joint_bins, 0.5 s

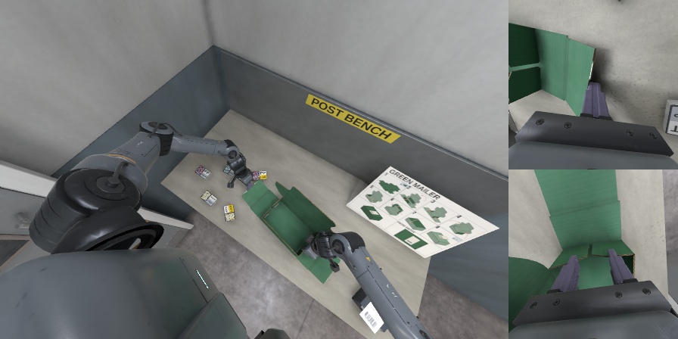R joints 58 27 -101 87 -61 -27 54, 387 -126 89, 0 0 -100, -100 -4 0, 53. L joints 28 52 -69 79 -44 -3 102, 370 281 35, 3 -41 -91, -5 91 -41, 0. Torso joints 632. Base. Camera 199 45 942, 26 30 -92, 76 -65 0

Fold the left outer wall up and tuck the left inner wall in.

128 128 128 128 128 128 128 148 133 127 125 151 125 113 147 0 128 128 128 128
